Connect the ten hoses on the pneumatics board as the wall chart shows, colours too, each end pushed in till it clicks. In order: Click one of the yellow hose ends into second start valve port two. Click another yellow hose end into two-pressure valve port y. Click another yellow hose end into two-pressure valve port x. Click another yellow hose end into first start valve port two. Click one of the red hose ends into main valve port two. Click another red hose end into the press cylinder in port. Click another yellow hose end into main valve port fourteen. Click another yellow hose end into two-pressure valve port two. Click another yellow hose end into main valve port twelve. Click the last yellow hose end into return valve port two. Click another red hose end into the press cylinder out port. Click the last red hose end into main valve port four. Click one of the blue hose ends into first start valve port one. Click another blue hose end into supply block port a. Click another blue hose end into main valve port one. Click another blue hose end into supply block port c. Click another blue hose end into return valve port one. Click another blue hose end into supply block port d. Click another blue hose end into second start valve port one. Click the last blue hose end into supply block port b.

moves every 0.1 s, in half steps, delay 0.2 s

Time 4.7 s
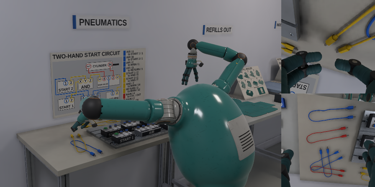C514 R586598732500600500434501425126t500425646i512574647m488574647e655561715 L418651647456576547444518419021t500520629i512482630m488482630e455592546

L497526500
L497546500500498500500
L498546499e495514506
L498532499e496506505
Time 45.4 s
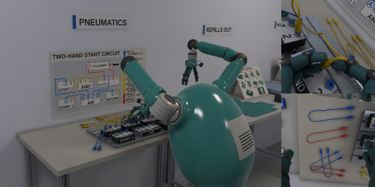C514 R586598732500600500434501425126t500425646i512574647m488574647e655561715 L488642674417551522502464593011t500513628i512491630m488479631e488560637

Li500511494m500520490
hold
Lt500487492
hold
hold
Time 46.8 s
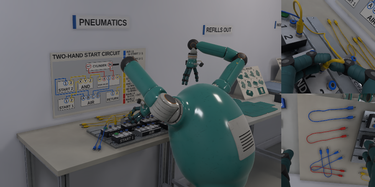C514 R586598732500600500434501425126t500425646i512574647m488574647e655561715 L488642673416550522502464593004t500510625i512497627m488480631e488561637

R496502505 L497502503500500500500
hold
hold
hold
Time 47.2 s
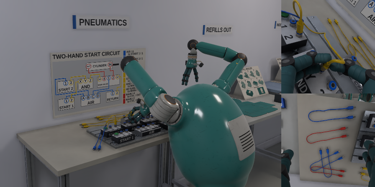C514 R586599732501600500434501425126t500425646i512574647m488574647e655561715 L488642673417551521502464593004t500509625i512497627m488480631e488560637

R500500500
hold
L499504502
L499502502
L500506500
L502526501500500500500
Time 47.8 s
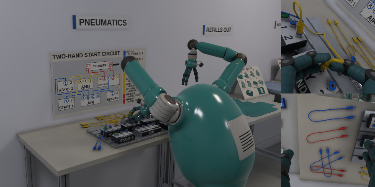C514 R586598732500600500434501425126t500425646i512574647m488574647e655561715 L488642673416550522502464593004t500509625i512496628m488480631e489560637

L504548501500500497500
L504554501
L504554501
L499502504500500500500
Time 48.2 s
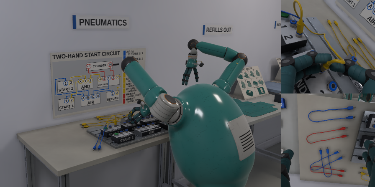C514 R586598732500600501434501425126t500425646i512574647m488574647e655561715 L487643673416549521502463593004t500510625i512498625m488481630e489561638

R498500506
hold
hold
Lt500485491i500509496m500519491
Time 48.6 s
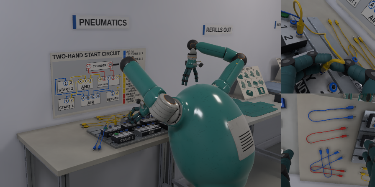C514 R586598732501600500434501425126t500425646i512574647m488574647e655561715 L487643673416550521502464593003t500510626i512498626m488481631e488561637

L500500500500500500500
hold
L499502502t500484489i500510494m500520490
hold
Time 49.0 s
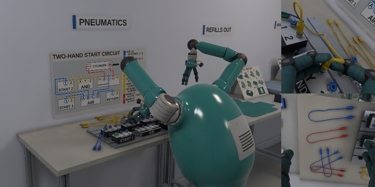C514 R586598732500600500434501425126t500425646i512574647m488574647e655561715 L487642673416550521502465594003t500509627i512497627m488481631e488561637

L500500500500500500500
hold
hold
hold
hold
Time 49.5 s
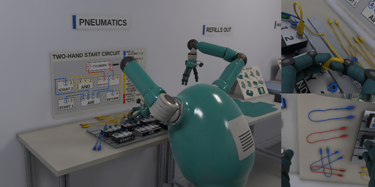C514 R586598732500600500434501425126t500425646i512574647m488574647e655561715 L487642673416551520502465594003t500509627i512497627m488481631e488560637

Lt500486491i500508495m500518491
Lt500496496i500499499m500511494
Lt500507501i500488502m500503498
Lt500511503i500485503m500500499
Lt500511503i500484503
Li500490502
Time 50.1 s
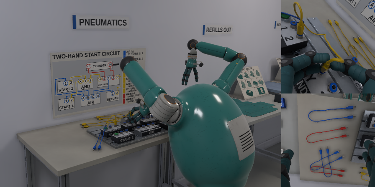C514 R586598732500600500434501425126t500425646i512574647m488574647e655561715 L487642673416551521502465594009t500513628i512492628m488481631e488560637

Lt500502500i500497501
Lt500499499
hold
Lt500499500i500501500
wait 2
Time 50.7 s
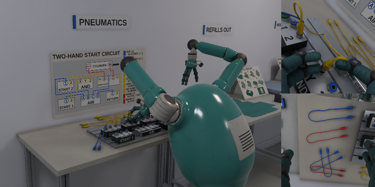C514 R586598732500600500434501425126t500425646i512574647m488574647e655561715 L487642673416550521502465594022t500520629i512481631m488481630e488561637

L502504501501498496500
L502508504500496487500
L502508507498494480500
L502504504495492478500
L503504503495492478500
L503504503495492478500m500501500
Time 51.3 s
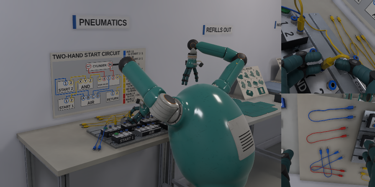C514 R586598732500600500434500425126t500425646i512574647m488574647e655561715 L488643673419555519498465594022t500520630i512481631m488481631e485561635

L503502503497494482500
hold
hold
hold
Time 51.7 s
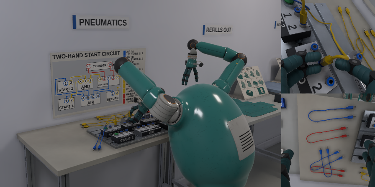C514 R586598732500600500434500425126t500425646i512574647m488574647e655561715 L489644674429569512486470594022t500520630i512481631m488482630e480561631

L501500498498492499500
L500498497498482499500
L498496499498478499500
L500498500498478499500
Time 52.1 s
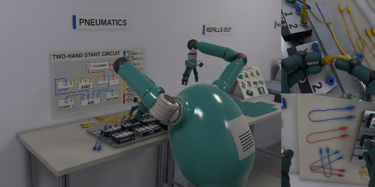C514 R586598732500600500434501425126t500425646i512574647m488574647e655561715 L489644674430570510484470594021t500520630i512481631m488482630e480561631

hold
L501500498500496500500
hold
hold
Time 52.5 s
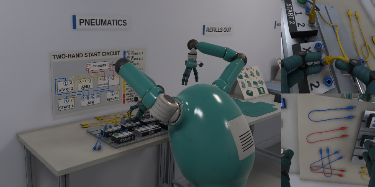C514 R586598732500600500434501425126t500425646i512574647m488574647e655561715 L489644673429571500471471591021t500520630i512481631m488482630e481562633

Lt500496500i500504500m500504500
Lt500495500i500505500m500505500
Li500505500m500505500
Lt500496500i500505500m500505500
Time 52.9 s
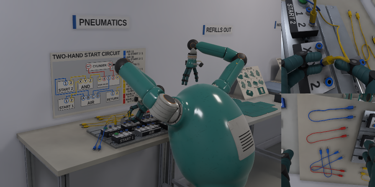C514 R586598732500600500434501425126t500425646i512574647m488574647e655561715 L489644673429571500470471591020t500519630i512482631m488483630e481562633

Lt500497500i500505500m500502500
Lt500502500i500505500m500499500
Li500505500m500499500
Lt500496497i500503498m500503498
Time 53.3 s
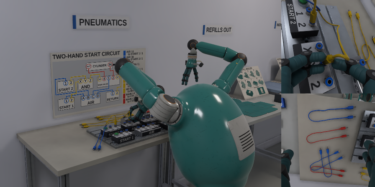C514 R586598732500600500434501425126t500425646i512574647m488574647e655561715 L489644673429571500470471591010t500514630i512489631m488487631e481562633

Lt500489494i500507495m500509496
Lt500489494
Li500508494
Lt500490494i500510493m500510495
